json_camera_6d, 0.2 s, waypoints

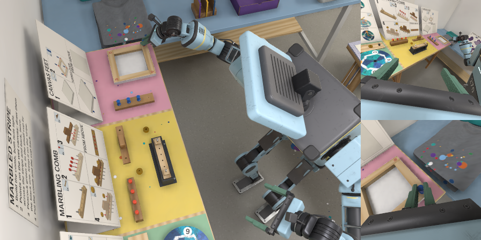R -178 -385 1700, -72 17 67, 25 -84 49, 14. L 245 258 1083, -73 -27 63, 55 -78 30, 110. Base. Camera 1321, 0 -51 -86
{"right": {"position": [-0.178, -0.385, 1.700], "rotation": [-0.647, -0.520, -0.558, 0.253, -0.836, 0.486], "gripper": 0.014}, "left": {"position": [0.245, 0.258, 1.083], "rotation": [-0.408, -0.571, -0.713, 0.553, -0.776, 0.304], "gripper": 0.110}, "base": [0.000, 0.000, 0.000]}

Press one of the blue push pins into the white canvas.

{"right": {"position": [-0.178, -0.377, 1.714], "rotation": [-0.652, -0.519, -0.552, 0.253, -0.836, 0.487], "gripper": 0.000}, "left": {"position": [0.245, 0.258, 1.083], "rotation": [-0.408, -0.571, -0.713, 0.553, -0.776, 0.305], "gripper": 0.110}, "base": [0.000, 0.000, 0.000]}
